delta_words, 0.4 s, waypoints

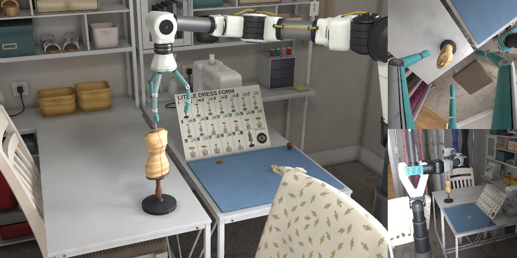R -105 560 1478, -1 100 0, 64 1 -77, 128, tips 0 -71 200, 61 35 200, -60 35 199. Base. Camera 1698, -1 39 92, 100 1 0

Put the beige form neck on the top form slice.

R right 116 down 15 away 68 tipnear 1 ccw 1 tipright 1 close 39t500520500i482490500m518489500 B500500500
